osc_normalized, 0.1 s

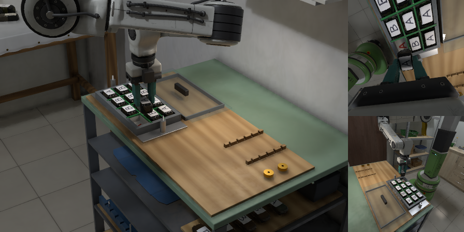R 632 219 123, 0 0 -100, 100 -6 0, 36. Base. Camera 73 -993 871, 41 75 -52, 88 -47 1

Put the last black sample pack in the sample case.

[-0.022, 0.033, -0.054, 0.004, 0.005, 0.061, 0.27, 0.000, 0.000, 0.000]
